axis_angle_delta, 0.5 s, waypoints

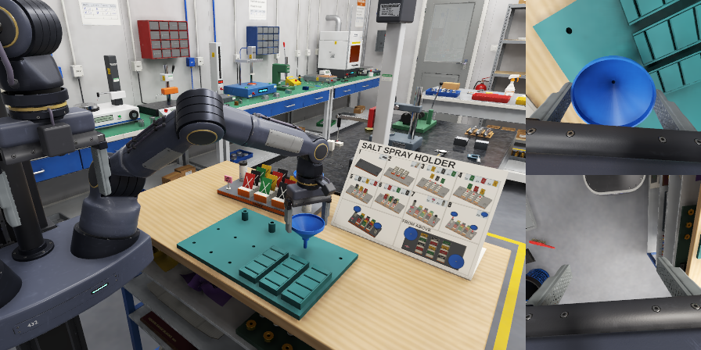R 376 -29 381, 0 0 -100, 0 100 0, 110. L 427 535 105, 0 1 -100, -49 -87 0, 100. Base. Camera 869 -176 601, -60 70 -39, 76 65 0

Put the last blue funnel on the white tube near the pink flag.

right position: 0.0 0.0 0.0; rotation: 0.68 -0.73 0.01 0.1
left position: -3.9 1.9 7.8; rotation: -0.15 0.14 0.98 0.3; gripper: 9.0
base: 0.0 0.0 0.0
